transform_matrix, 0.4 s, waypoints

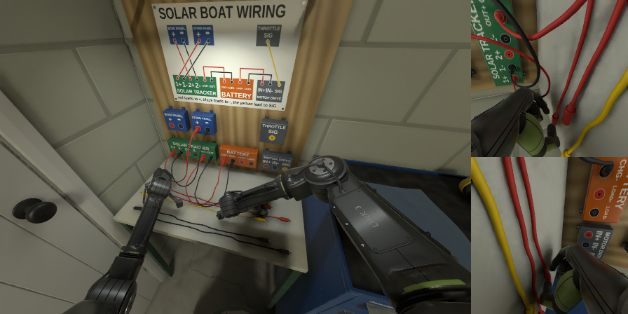R 485 -152 7, -13 -77 -62, 99 -15 -1, 11, tips 18 29 106, 17 65 108, 6 44 74, -10 41 66, -22 39 59. L 615 351 17, 24 73 -63, -95 32 1, 11, tips 18 -29 106, 18 -65 108, 7 -44 74, -10 -40 66, -21 -39 59. Base. Head -2 39. Camera 109 -2 585, 77 -3 -63, -3 -100 0
right matrix: 0.089 0.988 -0.125 0.485 0.615 -0.153 -0.774 -0.152 -0.784 -0.008 -0.621 0.007; gripper: 0.011; thumb: 0.018 0.029 0.106; index: 0.017 0.065 0.108; middle: 0.006 0.044 0.074; ring: -0.010 0.041 0.066; little: -0.022 0.039 0.059
left matrix: -0.209 -0.947 0.243 0.615 -0.599 0.320 0.734 0.351 -0.773 0.008 -0.634 0.017; gripper: 0.011; thumb: 0.018 -0.029 0.106; index: 0.018 -0.065 0.108; middle: 0.007 -0.044 0.074; ring: -0.010 -0.040 0.066; little: -0.021 -0.039 0.059
base: 0.000 0.000 0.000
head: -0.034 0.682

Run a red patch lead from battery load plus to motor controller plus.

right matrix: 0.088 0.988 -0.124 0.496 0.616 -0.152 -0.773 -0.154 -0.783 -0.008 -0.622 0.000; index: 0.017 0.065 0.107; ring: -0.010 0.041 0.065
left matrix: -0.210 -0.947 0.243 0.614 -0.599 0.321 0.734 0.351 -0.773 0.008 -0.635 0.000; thumb: 0.019 -0.028 0.107; index: 0.018 -0.065 0.107
head: -0.032 0.681
